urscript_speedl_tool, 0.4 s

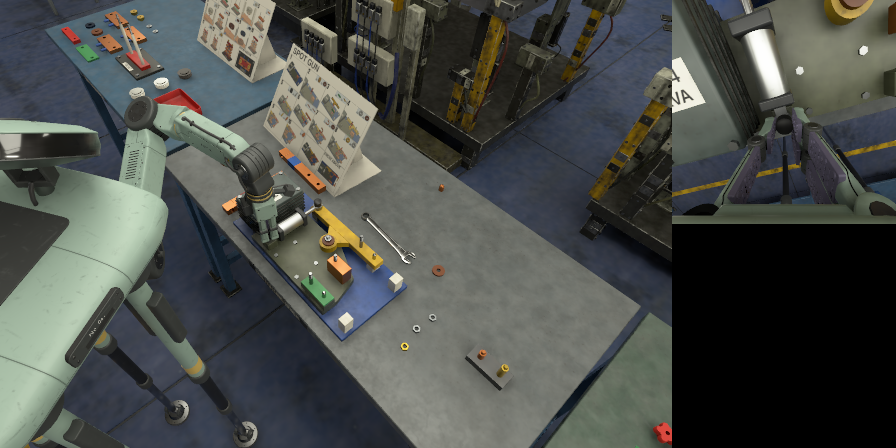R -179 913 696, 0 100 0, 41 0 -91, 20. Base. Camera 1005, 0 79 62, 100 0 0

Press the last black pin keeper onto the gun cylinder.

speedl(in_tool([0.000, 0.000, 0.014, 0.00, 0.00, 0.00]), a=5)
rq_move(235)
set_base([0.000, 0.000, 0.000])
